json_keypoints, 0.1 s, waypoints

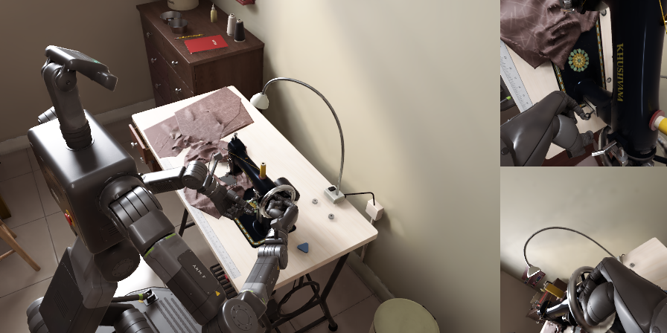R 455 -222 978, 26 97 -1, 97 -26 0, 0, tips 21 44 80, 17 48 125, 6 44 75, -10 40 66, -22 38 60. L 408 -157 891, 41 -89 -21, -22 -32 92, 13, tips 15 -27 124, 15 -67 125, 6 -43 74, -10 -40 66, -21 -39 60. Base. Camera -204 -904 1967, 47 57 -67, 77 -63 0
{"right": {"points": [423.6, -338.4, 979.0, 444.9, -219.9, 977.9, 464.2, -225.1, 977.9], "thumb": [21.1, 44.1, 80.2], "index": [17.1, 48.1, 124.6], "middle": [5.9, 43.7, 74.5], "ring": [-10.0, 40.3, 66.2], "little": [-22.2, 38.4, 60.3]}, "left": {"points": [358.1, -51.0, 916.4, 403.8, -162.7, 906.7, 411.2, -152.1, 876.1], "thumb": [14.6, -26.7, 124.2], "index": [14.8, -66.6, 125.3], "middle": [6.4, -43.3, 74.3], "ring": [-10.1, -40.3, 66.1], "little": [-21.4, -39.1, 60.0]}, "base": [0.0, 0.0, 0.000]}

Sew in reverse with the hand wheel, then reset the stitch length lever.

{"right": {"points": [407.9, -340.4, 971.9, 428.6, -221.8, 971.2, 447.9, -226.8, 970.9], "thumb": [20.9, 44.4, 80.0], "index": [16.4, 50.9, 125.2], "middle": [5.8, 43.4, 74.3], "ring": [-9.8, 40.2, 66.6], "little": [-22.2, 38.4, 60.2]}, "left": {"points": [373.6, -38.8, 911.2, 420.3, -149.5, 898.5, 426.4, -140.9, 874.0], "thumb": [14.7, -26.7, 124.2], "index": [17.8, -52.7, 122.0], "middle": [6.0, -43.3, 74.9], "ring": [-10.1, -40.4, 66.6], "little": [-21.2, -39.1, 60.1]}, "base": [0.2, 0.1, 0.000]}
